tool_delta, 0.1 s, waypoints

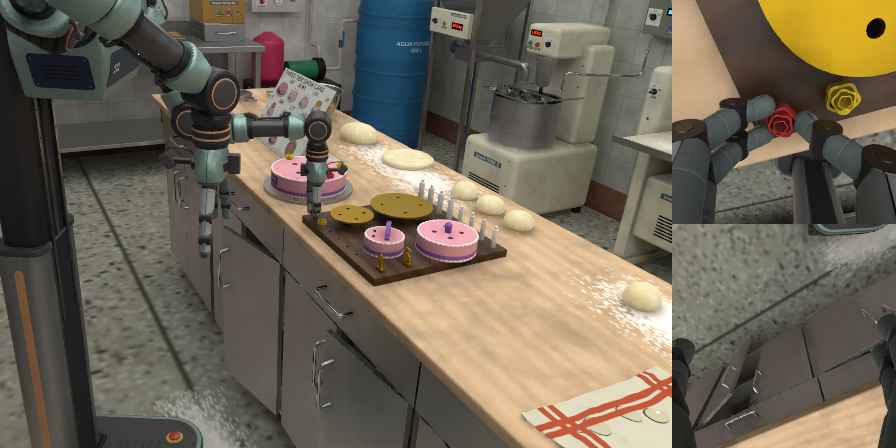R -180 460 968, 0 100 0, -1 0 100, 126, tips 0 -75 146, 12 74 147, -12 74 147. L -17 682 1582, 1 100 2, 12 2 -99, 13, tips 0 16 145, 12 -14 146, -12 -15 146. Base. Camera 727, 2 41 91, 100 -6 0

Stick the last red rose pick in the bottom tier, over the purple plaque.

R500500500500500500500 L483450458501500499487t500481491i500514494m500516493 B500500500
